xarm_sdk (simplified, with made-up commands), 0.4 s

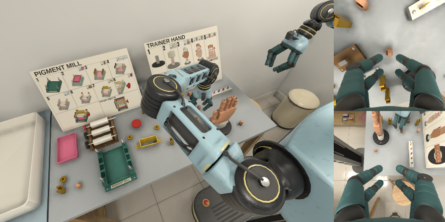R 403 -242 237, 1 50 -87, 100 -2 0, 26, tips 18 -21 131, 19 21 131, -19 21 131, -19 -21 131. L 476 52 49, 0 0 -100, -49 -87 0, 25, tips 19 21 131, 19 -21 131, -19 -21 131, -19 21 131. Base. Camera 60 401 676, 57 -23 -79, -41 -91 -3
right.set_servo_cartesian([403.4, -242.4, 237.0, -180.0, -30.0, 88.8])
right.set_gripper_position(200)
right.move_thumb(18.4, -21.3, 131.2)
right.move_index(18.6, 21.2, 130.8)
right.move_middle(-18.6, 21.3, 131.1)
right.move_ring(-18.6, -21.2, 131.1)
left.set_servo_cartesian([476.2, 52.4, 48.9, 179.8, 0.1, -29.3])
left.set_gripper_position(194)
left.move_thumb(18.5, 20.8, 130.5)
left.move_index(18.6, -20.9, 130.5)
left.move_middle(-18.6, -20.7, 131.4)
left.move_ring(-18.6, 20.9, 130.7)
base.move(0.0, 0.0, 0.0)

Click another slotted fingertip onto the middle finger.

right.set_servo_cartesian([403.5, -242.3, 236.9, -180.0, -29.9, 88.8])
right.move_thumb(18.4, -21.2, 131.4)
right.move_index(18.6, 21.3, 130.8)
right.move_middle(-18.6, 21.1, 131.2)
right.move_ring(-18.6, -21.4, 131.2)
left.set_servo_cartesian([476.3, 51.4, 19.8, 180.2, -0.1, -27.3])
left.set_gripper_position(196)
left.move_thumb(18.5, 21.1, 130.5)
left.move_index(18.6, -20.7, 130.5)
left.move_middle(-18.6, -20.5, 131.4)
left.move_ring(-18.6, 21.0, 130.6)
base.move(0.1, -0.1, 0.0)
